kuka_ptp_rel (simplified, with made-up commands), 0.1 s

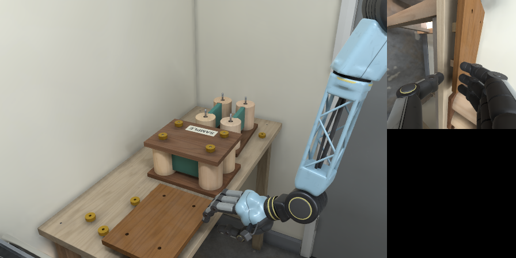R joints -2 48 10 121 32 -49 -15, 804 36 55, 80 -21 -56, 54 -14 83, 34, tips 0 -30 175, 30 28 178, 0 27 178, -30 27 178. Torso joints 503. Base. Camera 671 784 754, 23 -85 -47, -97 -24 -3

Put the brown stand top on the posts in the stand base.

PTP_REL {A1 -1.38, A2 1.29, A3 0.03, A4 -1.52, A5 1.09, A6 -1.43, A7 -0.28}
